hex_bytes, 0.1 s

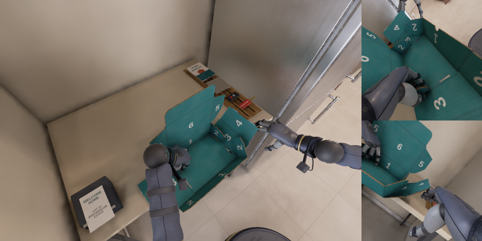R 316 626 383, -35 87 33, -59 -48 65, 86, tips 15 -4 124, 21 96 126, 4 98 126, -12 98 122, -28 98 106. L -22 656 267, -17 98 -4, -75 -16 -64, 0, tips 6 -36 123, 23 -49 121, 3 -50 119, -15 -115 119, -28 -104 103. Base. Camera 1474, -1 79 61, 100 2 0

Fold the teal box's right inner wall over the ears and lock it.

8DE8457CE79183081719B800800800800800800800800800800800800800800800800800800800800800FFF800800800800800800800800800800800800800800800800800800
